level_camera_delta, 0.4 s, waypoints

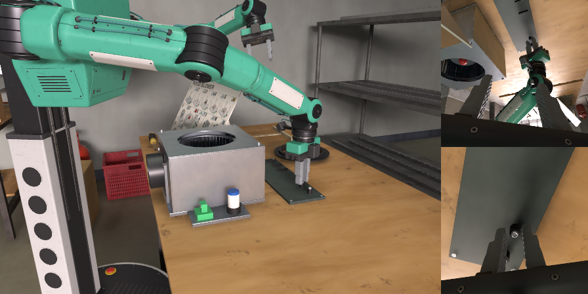R 230 405 936, 0 100 -1, 71 0 71, 20. L 137 73 1216, 6 80 -59, 97 -20 -17, 56. Base. Camera 439, -1 30 95, 100 3 0

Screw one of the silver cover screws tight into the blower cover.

R500500500500501500480 L500500500501500500500 B500500500
